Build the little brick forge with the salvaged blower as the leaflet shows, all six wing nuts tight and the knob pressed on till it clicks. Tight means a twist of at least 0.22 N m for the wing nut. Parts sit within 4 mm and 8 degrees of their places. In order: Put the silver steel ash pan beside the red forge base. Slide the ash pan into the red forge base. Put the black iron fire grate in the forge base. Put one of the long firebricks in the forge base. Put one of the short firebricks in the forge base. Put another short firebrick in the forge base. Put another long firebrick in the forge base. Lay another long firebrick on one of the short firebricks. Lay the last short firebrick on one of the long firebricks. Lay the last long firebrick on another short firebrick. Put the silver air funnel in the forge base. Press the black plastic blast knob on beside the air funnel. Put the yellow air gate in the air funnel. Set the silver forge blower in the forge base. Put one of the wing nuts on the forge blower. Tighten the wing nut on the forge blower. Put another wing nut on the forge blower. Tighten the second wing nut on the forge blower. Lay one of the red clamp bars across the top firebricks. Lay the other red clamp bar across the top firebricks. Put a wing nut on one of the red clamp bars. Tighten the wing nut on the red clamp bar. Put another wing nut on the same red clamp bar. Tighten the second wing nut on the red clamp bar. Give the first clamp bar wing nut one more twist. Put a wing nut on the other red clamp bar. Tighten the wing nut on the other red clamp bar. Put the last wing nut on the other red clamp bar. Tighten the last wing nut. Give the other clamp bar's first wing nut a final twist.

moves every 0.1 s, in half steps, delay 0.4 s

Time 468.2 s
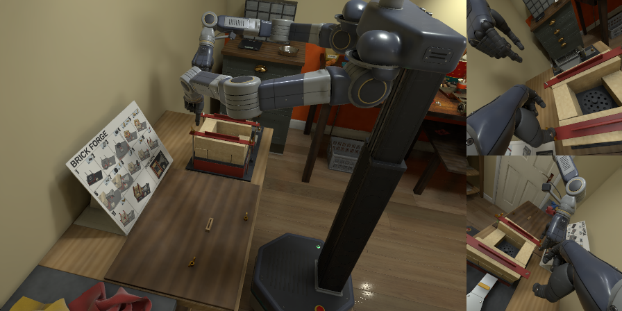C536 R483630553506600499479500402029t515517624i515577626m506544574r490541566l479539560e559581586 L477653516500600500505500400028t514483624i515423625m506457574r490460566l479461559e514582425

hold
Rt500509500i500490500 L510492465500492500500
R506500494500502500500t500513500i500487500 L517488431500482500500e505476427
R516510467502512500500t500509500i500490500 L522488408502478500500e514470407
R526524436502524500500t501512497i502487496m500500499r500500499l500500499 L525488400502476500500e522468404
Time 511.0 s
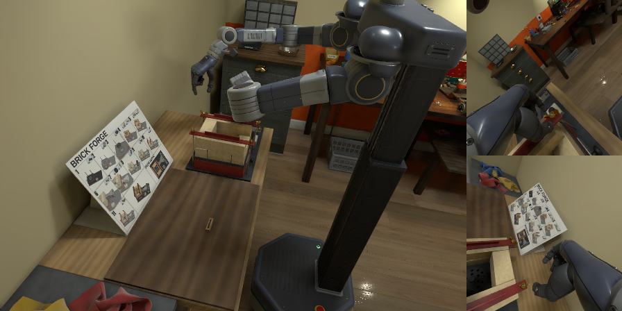C536 R479636544500600495416498446028t516517625i515577626m506543574r490540566l478539560e571588593 L535660536506600504455506411018t515475625i515428625m506457571r490460562l479461556e517592437

hold
Lt500499500
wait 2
L510498501
L516496505
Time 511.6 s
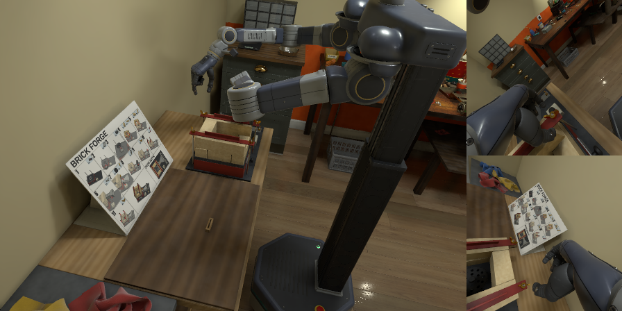C536 R479636544500600495416498446028t516517625i515577626m506543574r490540566l478539560e571588593 L535660536506600504455506411029t515483625i515423625m506457574r490460566l478461559e517592437

L517496509e499492516
L513498511
L505498512
L499498512
L497498510
L499498508
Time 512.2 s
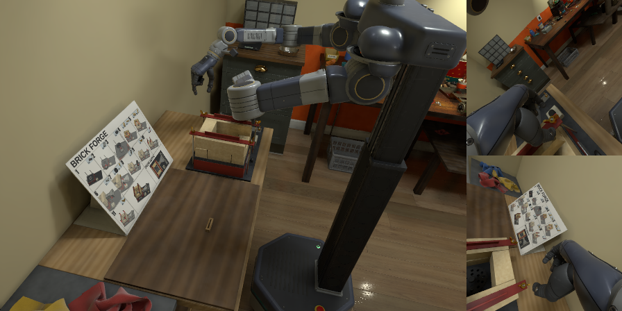C536 R479636544500600495416498446028t516517625i515577626m506543574r490540566l478539560e571588593 L538659537506600504455507411028t515483625i515423625m506457574r490460566l478461559e516591438

L503498508
L505498508
L505498508
L507498510
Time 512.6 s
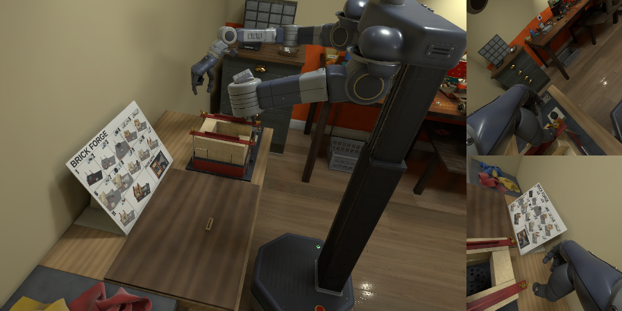C536 R479636544500600495416498446028t516517625i515577626m506543574r490540566l478539560e571588593 L538659540506600504455506411028t515483625i515423625m506457574r490460566l478461559e517591441

L509500509t499496499
L511500509t499495499
L515498507t499493499
L518498505
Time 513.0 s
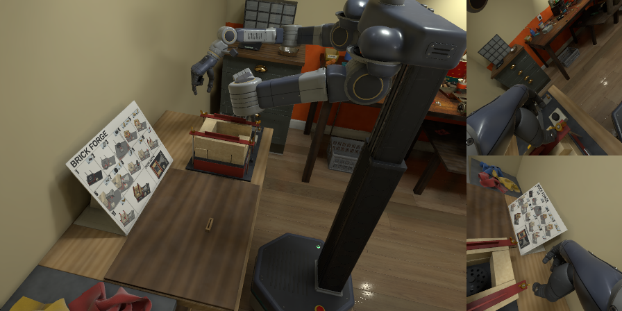C536 R479636544500600495416498446028t516517625i515577626m506543574r490540566l478539560e571588593 L538659542506600504455506411032t516486625i515423625m506457574r490460566l478461559e517591443

L520498503t501492499
L520498499
L520498495t503493500
L520498493t504494500e498494500
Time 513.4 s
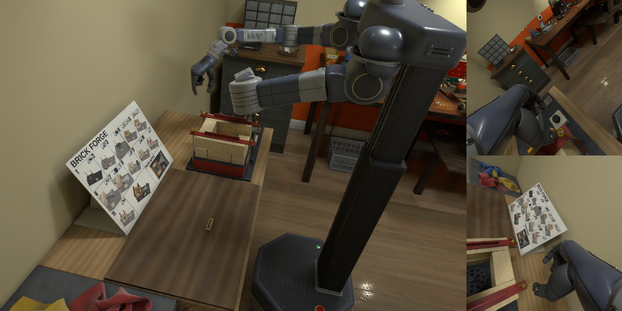C536 R479636544500600495416498446028t516517625i515577626m506543574r490540566l478539560e571588593 L539659544506600504455506411032t514487624i515423625m506457574r490460566l478461559e518591445

L517498489t505495500e496492498
L515500487t505497500
L513500483t505500500
L511500481t505502501
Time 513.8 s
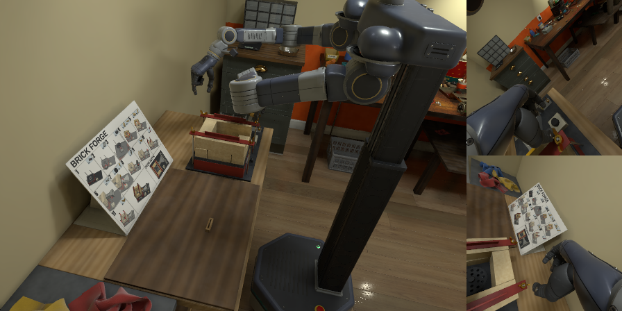C536 R479636544500600495416498446028t516517625i515577626m506543574r490540566l478539560e571588593 L542659545505600504455506411028t512482624i515423625m506457574r490460566l478461559e518591446

L507500480t505504501
L505500480t505505501
L499502480t504506501
L495502482t503507501
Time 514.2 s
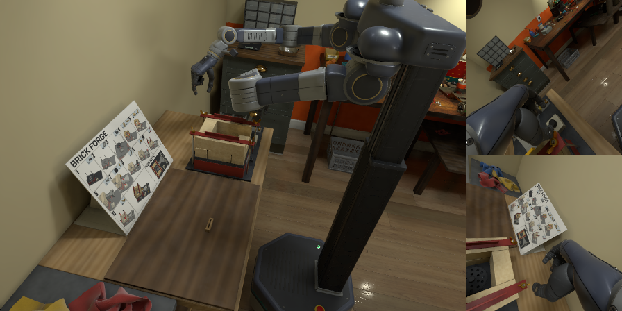C536 R479636544500600495416498446028t516517625i515577626m506543574r490540566l478539560e571588594 L545659543505600505454507411023t514477623i515423625m506457574r490460566l478461559e517589445

L493502482t502508501
L491502485t501509501
L487502487t499509501
L485502491t498508500
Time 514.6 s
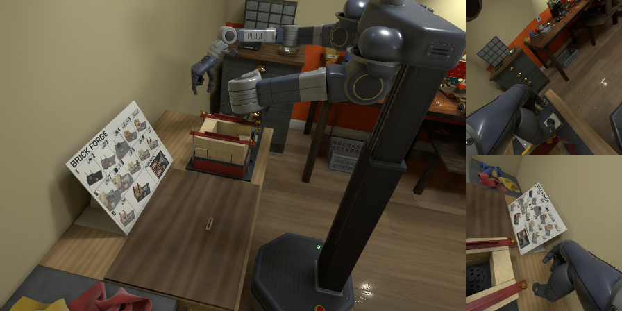C536 R479636544500600495416498446028t516517625i515577626m506543574r490540566l478539560e571588593 L545659540505600505454507411023t517478624i515423625m506457574r490460566l478461559e516589442

L486502495t497507500
L486500497t496505499
L486498501t495503500
L486498507t495502500
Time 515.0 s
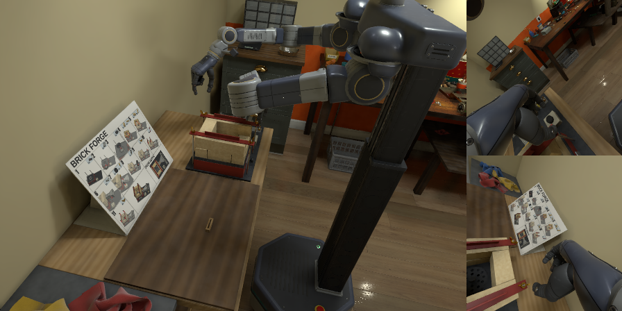C536 R479636544500600495416498446028t516517625i515577626m506543574r490540566l478539560e571588593 L543659538506600505454507411027t519482625i515423625m506457574r490460566l478461559e516590440

L491498509t494500500
L493500511
L497500512t494497499
L499498512e501494518
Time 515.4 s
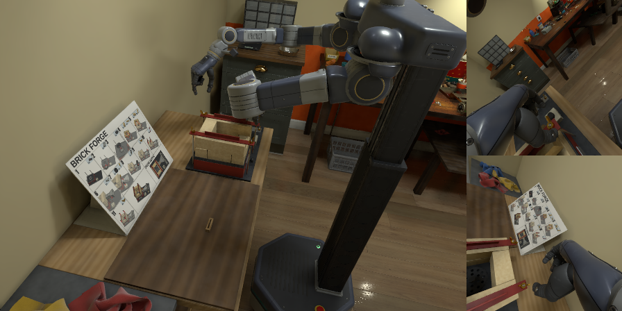C536 R479636544500600495416498446028t516517625i515577626m506543574r490540566l478539560e571588593 L540659538506600504455506411032t519487625i515423625m506457574r490460566l478461559e516591439

L503498512t496495499e501494516
L505498512t497494499
L511498511t498493500
L513498511t499493500
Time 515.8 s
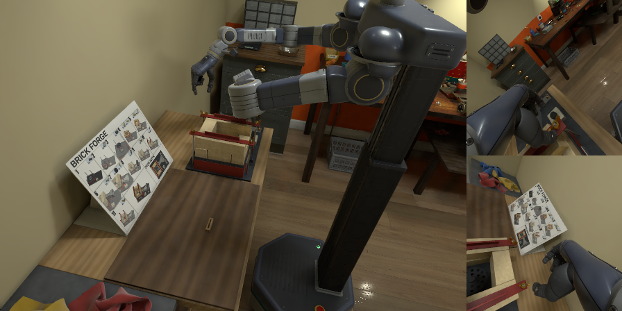C536 R479636544500600495416498446028t516517625i515577626m506543574r490540566l478539560e571588593 L538659540506600504455506411034t516488625i515423625m506457574r490460566l478461559e517591441

L515498509t500493500
L516498505t501493500
Lt502494500
Lt503494500
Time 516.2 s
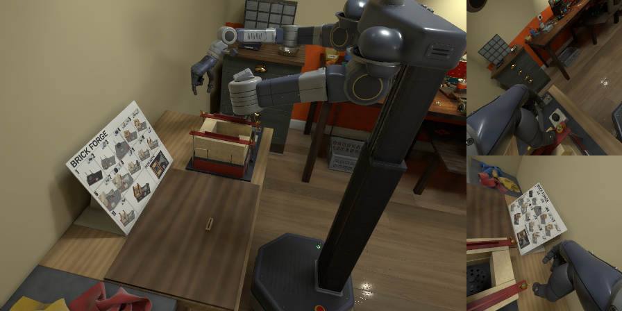C536 R479636544500600495416498446028t516517625i515577626m506543574r490540566l478539560e571588593 L538659543506600504455506411032t512487624i515423625m506457574r490460566l478461559e517590444

Lt504495500
Lt505495499
hold
Lt505497499
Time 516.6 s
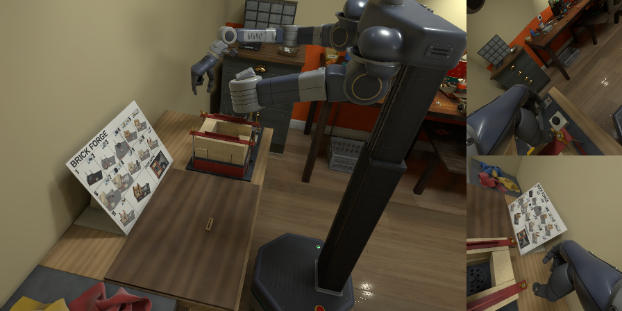C536 R479636544500600495416498446028t516517625i515577626m506543574r490540566l478539560e571588593 L540659545505600504455506411029t511484624i515423625m506457574r490460566l478461559e518590446

Lt504498500
hold
Lt504499500
hold
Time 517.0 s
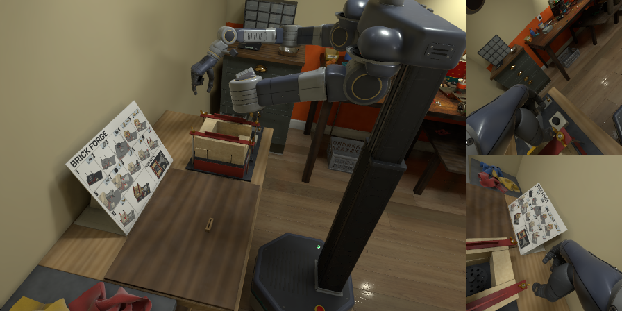C536 R479636544500600495416498446028t516517625i515577626m506543574r490540566l478539560e571588593 L540659545505600504454506411026t513481624i515423625m506457574r490460566l478461559e518590446

L508498497t504500500
L514498497
L516498495t503500501
L516500493
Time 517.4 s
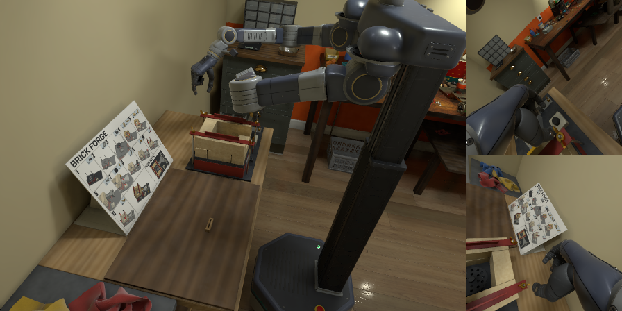C536 R479636544500600495416498446028t516517625i515577626m506543574r490540566l478539560e571588593 L540659545506600504454507411026t515481624i515423625m506457574r490460566l478461559e518590446

L515500491
L515500487
L513500483t504500500
L511500481
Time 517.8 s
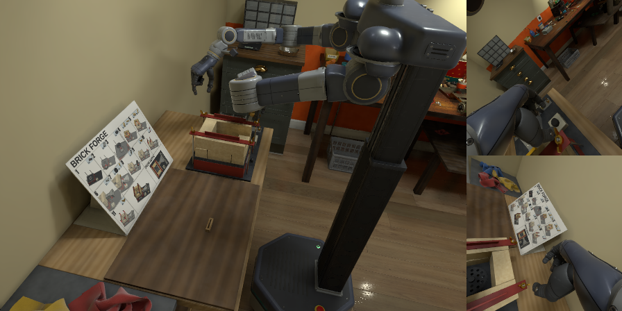C536 R479636544500600495416498446028t516517625i515577626m506543574r490540566l478539560e571588593 L542659545506600505454507411028t515483624i515423625m506457574r490460566l478461559e518590446

L505502482t504503500
L501502480t503504500
L499502480t503505500
L495502480t502506500
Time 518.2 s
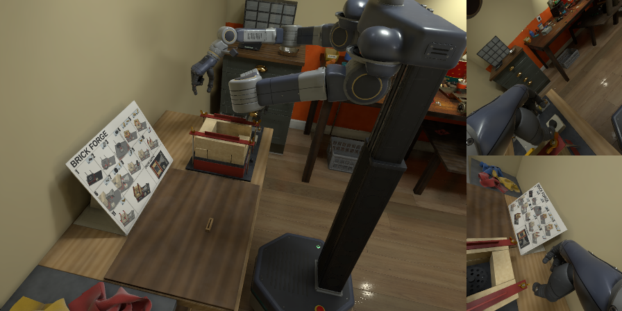C536 R479636544500600495416498446028t516517625i515577626m506543574r490540566l478539560e571588593 L545659543506600505454507411025t515480625i515423625m506457574r490460566l478461559e517590445

L493502482t502507500e497496490
L491502485t501507500
L485502487t499507501
L483502489
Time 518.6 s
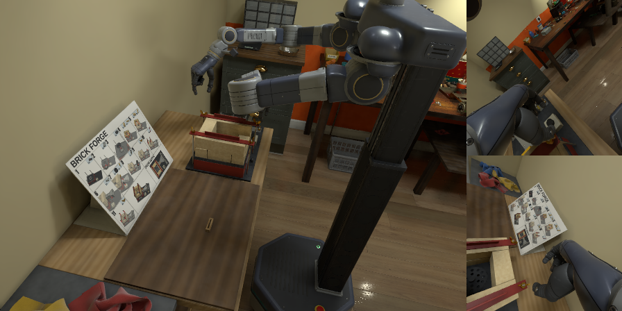C536 R479636544500600495416498446028t516517625i515577626m506543574r490540566l478539560e571588593 L545659540506600505454507411025t516479624i515423625m506457574r490460566l478461559e517590442

L484502493t497506501
L484500497
L484500501t496503500
L484500503t495502499
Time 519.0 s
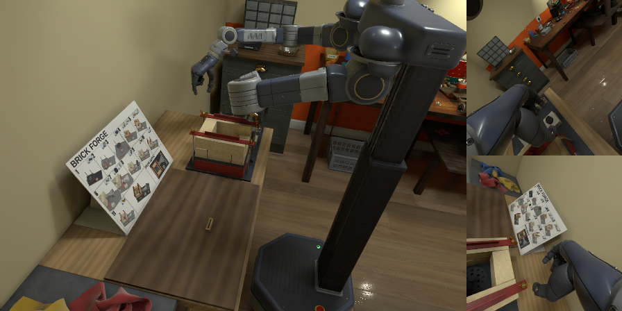C536 R479636544500600495416498446028t516517625i515577626m506543574r490540566l478539560e571588593 L544659538506600505454507411027t519482624i515423625m506457574r490460566l478461559e516589440

L488498507
L491498511t495500499
L493498513t495499500
L495498512t494497500
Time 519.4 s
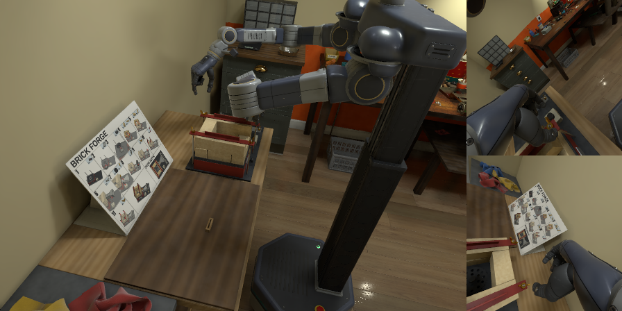C536 R479636544500600495416498446028t516517625i515577626m506543574r490540566l478539560e571588593 L540659538506600504455507411031t518486625i515423625m506457574r490460566l478461559e516590439

L499498512t495496500
L505498514t496494500
L507498514t497494500
L511498511t498493499
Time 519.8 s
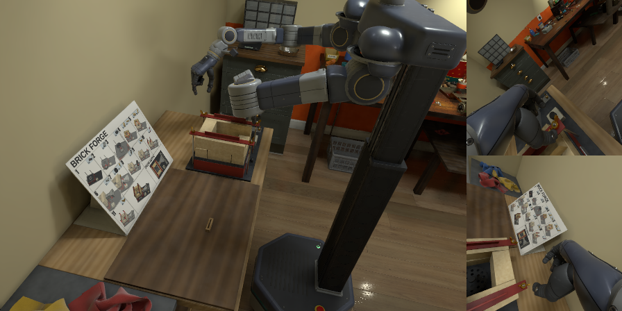C536 R479636544500600495416498446028t516517625i515577626m506543574r490540566l478539560e571588593 L538660540506600504455506411033t516488624i515423625m506457574r490460566l478461559e517591441

L515500507t500493499
L516500505t501493499
L518498503t502493500
L518498501t503494500e499492508
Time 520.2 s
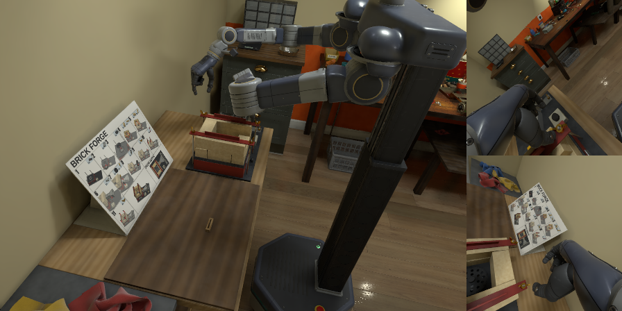C536 R479636544500600495416498446028t516517625i515577626m506543574r490540566l478539560e571588593 L538660543506600504455506411033t512487625i515423625m506457574r490460566l478461559e518591444

L518498497t504494500
L518498493t505495500
L517500491t505496500
L517500487t506497500
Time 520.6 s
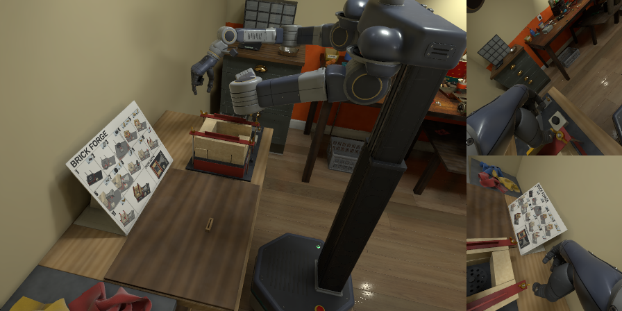C536 R479636544500600495416498446028t516517625i515577626m506543574r490540566l478539560e571588593 L541660545506600504455506411029t511484624i515423625m506457574r490460566l478461559e518591446

L513500483t506499500
L511500483t506501500
L507500482t506503500
L503500480t505504500
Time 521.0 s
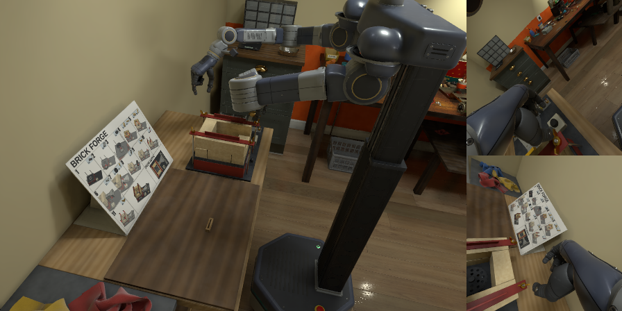C536 R479636544500600495416498446028t516517625i515577626m506543574r490540566l478539560e571588594 L543660544505600505454507411025t512480624i515423625m506457574r490460566l478461559e517590446

L501502480t504506501
L497502480t503507501
L493502480t502508501
L491502485t501508501
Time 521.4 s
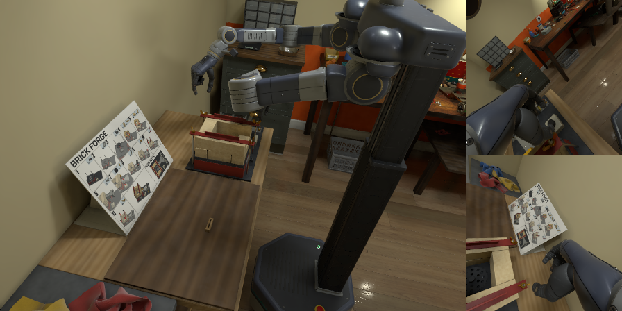C536 R479636544500600495416498446028t516517625i515577626m506543574r490540566l478539560e571588593 L545659542505600505454507411023t515477624i515423625m506457574r490460566l478461559e517589444

L491502489t499508501
Lt498507501
Lt497507500
Lt496505500
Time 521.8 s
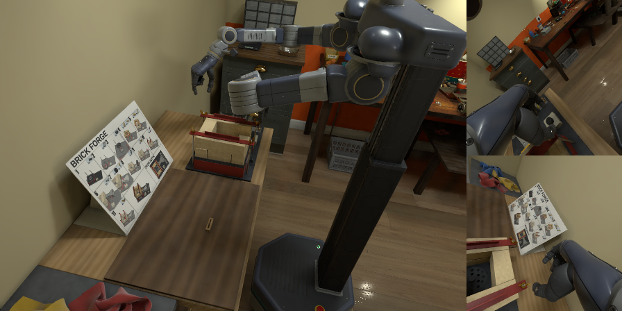C536 R479636544500600495416498446028t516517625i515577626m506543574r490540566l478539560e571588593 L544659539505600505454507411025t519479624i515423625m506457574r490460566l478461559e516589441

Lt495505500
Lt495503500
hold
Lt496502499
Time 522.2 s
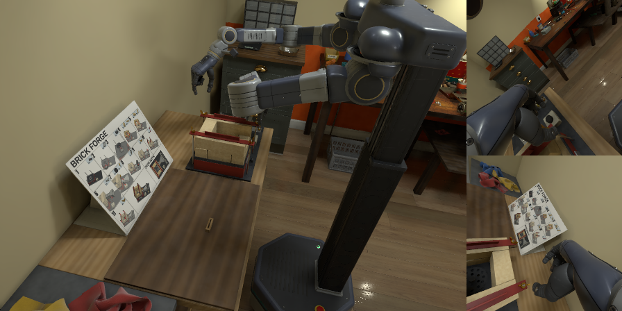C536 R479636544500600495416498446028t516517625i515577626m506543574r490540566l478539560e571588593 L543660538506600504455507411029t519484625i515423625m506457574r490460566l478461559e516590440

Lt497501499
hold
Lt497500500
L496498496
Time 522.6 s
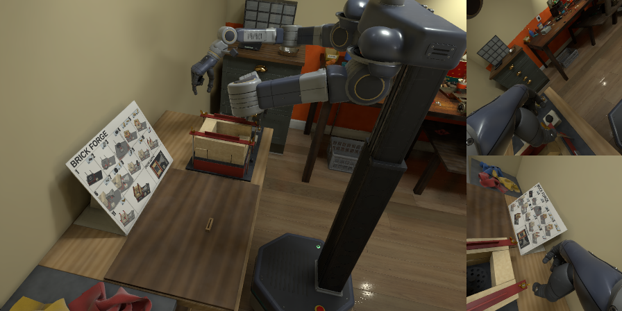C536 R479636544500600495416498446028t516517625i515577626m506543574r490540566l478539560e571588593 L543660538506600504455506411031t516486625i515423625m506457574r490460566l478461559e516590440

L490498495
L488498497t497500500
L488498499
L486498503
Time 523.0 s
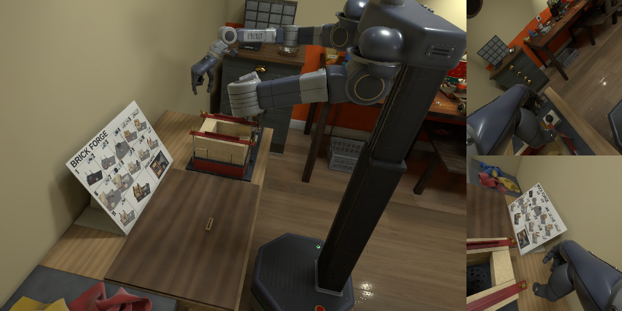C536 R479636544500600495416498446028t516517625i515577626m506543574r490540566l478539560e571588593 L543660538506600504455506411030t515485624i515423625m506457574r490460566l478461559e516590440

L486498507t497501500
L491498509e501496514
L493498511
L495498512t497499500
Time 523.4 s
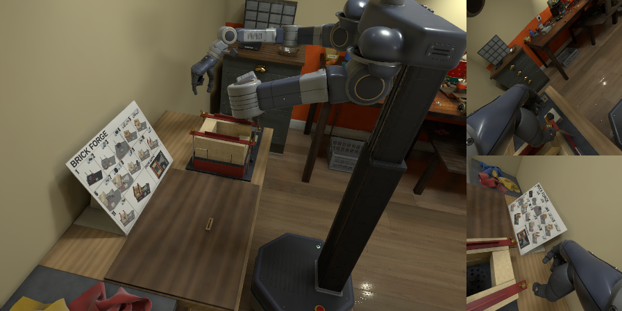C536 R479636544500600495416498446028t516517625i515577626m506543574r490540566l478539560e571588593 L541660538506600504455506411029t515483624i515423625m506457574r490460566l478461559e516591439

L499498514t497498500
L503498516t497497499
L507498514t497495499
L509498511
